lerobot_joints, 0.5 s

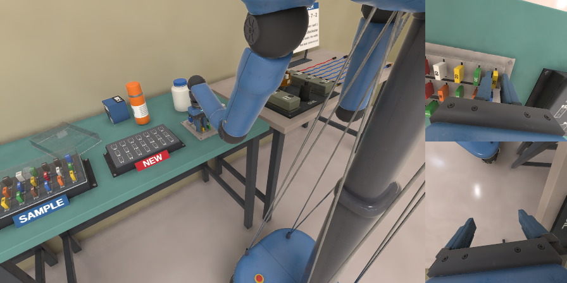R joints 69 3 110 0 -114 7, 212 -555 47, 0 0 -100, 97 24 0, 94. L joints -9 21 85 0 -106 9, 552 138 36, 0 0 -100, 0 100 0, 22. Torso joints 830. Base. Camera -234 568 614, 68 -42 -60, -56 -82 -6
{"right_j1.pos": 69.0, "right_j2.pos": 3.4, "right_j3.pos": 110.5, "right_j4.pos": 0.2, "right_j5.pos": -114.0, "right_j6.pos": 7.4, "right_grip.pos": 100, "left_j1.pos": -9.3, "left_j2.pos": 20.6, "left_j3.pos": 85.0, "left_j4.pos": -0.1, "left_j5.pos": -105.8, "left_j6.pos": 9.3, "left_grip.pos": 24, "t1.pos": 830.1, "forward.pos": 0.0, "left.pos": 0.0, "turn_left.pos": 0.0}

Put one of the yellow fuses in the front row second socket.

{"right_j1.pos": 68.9, "right_j2.pos": 3.4, "right_j3.pos": 110.5, "right_j4.pos": 0.2, "right_j5.pos": -114.0, "right_j6.pos": 7.5, "right_grip.pos": 100, "left_j1.pos": -9.3, "left_j2.pos": 20.7, "left_j3.pos": 84.9, "left_j4.pos": -0.1, "left_j5.pos": -105.7, "left_j6.pos": 9.3, "left_grip.pos": 1, "t1.pos": 830.1, "forward.pos": 0.0, "left.pos": -0.1, "turn_left.pos": 0.0}
